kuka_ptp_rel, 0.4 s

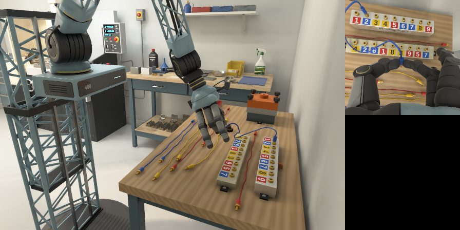R joints 22 39 31 131 49 -30 38, 681 23 1006, 54 -8 -84, -5 -100 6, 5, tips 0 -18 158, 30 94 176, 0 10 161, -30 94 177. Torso joints 650. Base. Camera 775 -762 1350, -32 88 -35, 94 34 0

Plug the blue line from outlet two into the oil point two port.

PTP_REL {A1 -6.27, A2 5.84, A3 3.02, A4 -0.14, A5 0.13, A6 -21.54, A7 14.53}
GRIP(0.0)
SET_thumb({thumb_x 0.0, thumb_y 6.6, thumb_z -5.1})
SET_middle({middle_x 0.0, middle_y -10.0, middle_z -9.0})
